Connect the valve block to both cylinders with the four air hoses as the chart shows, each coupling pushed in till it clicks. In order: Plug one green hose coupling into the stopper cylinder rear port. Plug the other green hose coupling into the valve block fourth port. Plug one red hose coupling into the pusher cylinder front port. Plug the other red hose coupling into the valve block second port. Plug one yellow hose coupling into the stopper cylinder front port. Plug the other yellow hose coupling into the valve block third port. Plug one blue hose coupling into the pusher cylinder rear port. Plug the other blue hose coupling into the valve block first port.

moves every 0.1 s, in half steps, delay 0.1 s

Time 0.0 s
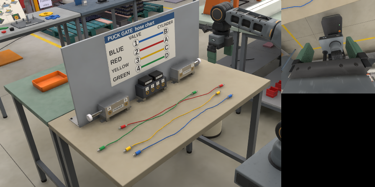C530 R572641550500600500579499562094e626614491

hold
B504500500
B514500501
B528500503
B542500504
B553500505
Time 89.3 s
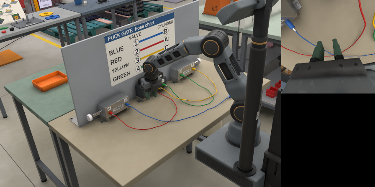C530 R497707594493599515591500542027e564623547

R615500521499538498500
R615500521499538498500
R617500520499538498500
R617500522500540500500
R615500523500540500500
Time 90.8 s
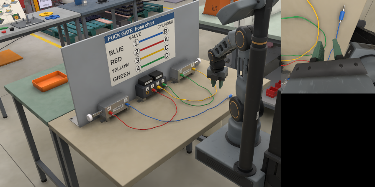C530 R587709609509599514583500444027e595614533

R568530511500536500500
R543530507502530499500
R523526504501520497500
R510514503499510498500
R503504501500504500500
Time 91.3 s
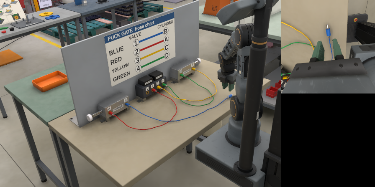C530 R600716611512599511566500425027e595615540

hold
hold
R498516501
R497532499
R499544496500502500500
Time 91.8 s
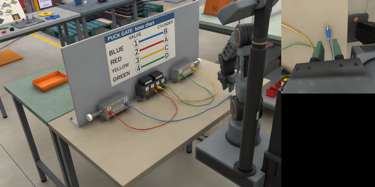C530 R600718611512599511566500425027e595615541

R499550496500504500500
R497546499
R497538499500502500500
R499524498500502500500
R499516498
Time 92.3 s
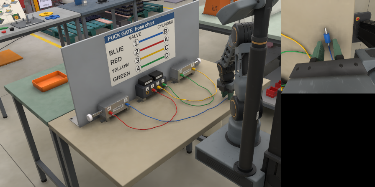C530 R599729611513599511564500423027e595617549

hold
hold
R500500500
R500500500500500500472
hold
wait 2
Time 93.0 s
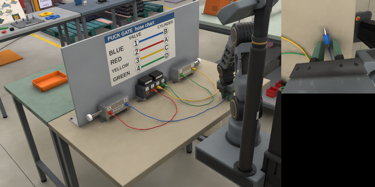C530 R599731611513599510564500423027e595617551

hold
hold
hold
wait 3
R498486501
R494470500
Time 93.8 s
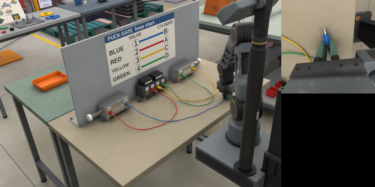C530 R599731611513599510564500423013e595617551

R489454500500494500500
R483444500500486500500
R465444498500476500500
R444450498500468500500
R426462496500464500500
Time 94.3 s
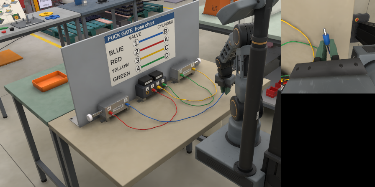C530 R595719611512599512571500429013e595615541

R415472496500462500500
R410482493498462501500
R408488494498464501500
R406494495499462503500
R405500493501462502500
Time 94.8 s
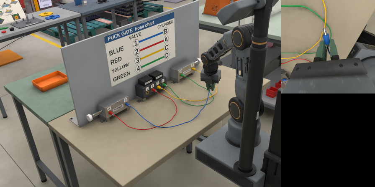C530 R573712609508599515590499456013e593615537

R405502493501462502500
R405504493500462500500
R405502493498462501500
R405504493498462501500
R407504492501464502500
